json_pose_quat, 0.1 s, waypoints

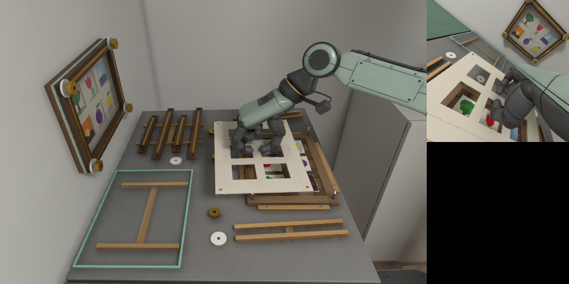R 553 -219 849, 4 0 -100, 100 -5 4, 6, tips 22 37 129, 25 71 131, 8 54 76, -13 52 68. Base. Camera 644 369 1306, 1 -81 -58, -100 1 -4
{"arm": {"position": [0.553, -0.219, 0.849], "rotation": [0.014, 0.724, 0.690, 0.014], "gripper": 0.006, "thumb": [0.022, 0.037, 0.129], "index": [0.025, 0.071, 0.131], "middle": [0.008, 0.054, 0.076], "ring": [-0.013, 0.052, 0.068]}, "base": [0.000, 0.000, 0.000]}

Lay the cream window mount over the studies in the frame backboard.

{"arm": {"position": [0.509, -0.244, 0.838], "rotation": [0.013, 0.724, 0.689, 0.008], "gripper": 0.000, "thumb": [0.023, 0.046, 0.125], "index": [0.026, 0.062, 0.126], "middle": [0.008, 0.053, 0.077], "ring": [-0.013, 0.051, 0.068]}}
